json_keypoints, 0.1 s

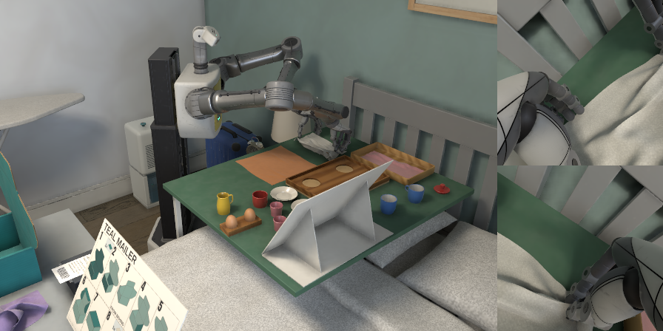R 680 -110 19, -3 -2 -100, 82 57 -4, 0, tips 17 41 136, 25 54 136, 6 55 136, -11 51 131. L 554 17 28, 0 0 -100, -87 -49 0, 79, tips 11 -3 134, 25 -98 136, 6 -99 136, -12 -99 132. Base. Camera 449 -2114 978, -8 88 -47, 100 8 -1
{"right": {"points": [683.5, -107.7, 138.7, 671.6, -115.8, 19.2, 688.0, -104.4, 18.4], "thumb": [16.9, 41.4, 135.5], "index": [25.3, 54.3, 135.7], "middle": [6.4, 54.7, 136.3], "ring": [-11.4, 51.5, 131.1]}, "left": {"points": [554.5, 16.5, 148.0, 511.0, -7.0, 28.0, 597.3, 41.2, 28.0], "thumb": [10.8, -3.4, 134.4], "index": [24.7, -98.1, 135.5], "middle": [6.3, -98.8, 135.7], "ring": [-11.7, -99.5, 131.8]}, "base": [0.0, 0.0, 0.000]}

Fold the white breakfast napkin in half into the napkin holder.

{"right": {"points": [683.7, -107.5, 137.8, 671.7, -115.7, 18.2, 688.3, -104.2, 17.5], "thumb": [18.6, 59.6, 128.7], "index": [22.8, 44.2, 131.8], "middle": [6.0, 48.9, 133.5], "ring": [-11.4, 51.3, 130.9]}, "left": {"points": [554.1, 16.4, 143.6, 511.0, -6.9, 23.4, 597.5, 41.4, 23.8], "thumb": [11.2, -3.0, 134.4], "index": [24.7, -98.3, 135.5], "middle": [6.3, -99.0, 135.7], "ring": [-11.6, -99.7, 131.8]}, "base": [0.1, 0.0, 0.000]}
